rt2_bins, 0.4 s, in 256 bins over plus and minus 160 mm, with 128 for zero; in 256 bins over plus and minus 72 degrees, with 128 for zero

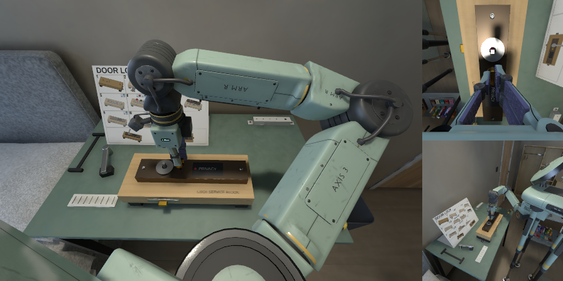R 443 213 164, 0 0 -100, 94 35 0, 8. Base. Head 22 48. Camera 229 29 533, 62 25 -74, 37 -93 0

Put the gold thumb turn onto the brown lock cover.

0 128 128 122 128 128 128 254 128 128 128 128 128
